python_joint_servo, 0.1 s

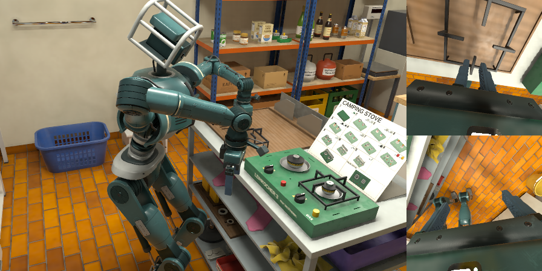R joints -23 130 23 115 -58 71 -144, 389 -304 1036, 0 0 -100, 0 -100 0, 110. L joints 76 88 -79 135 88 -88 85, 300 331 926, 0 0 -100, 61 -79 0, 22. Torso joints 373. Base. Camera 541 -1234 1662, -23 86 -45, 96 28 4
right.servo_j([-0.398, 2.276, 0.408, 2.013, -1.005, 1.239, -2.510])
right.gripper.move(0.110)
left.servo_j([1.328, 1.529, -1.379, 2.356, 1.529, -1.540, 1.485])
left.gripper.move(0.022)
torso.move(0.373)
base.move(0.000, 0.000, 0.000)

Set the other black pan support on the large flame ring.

left.servo_j([1.300, 1.527, -1.399, 2.352, 1.494, -1.507, 1.486])
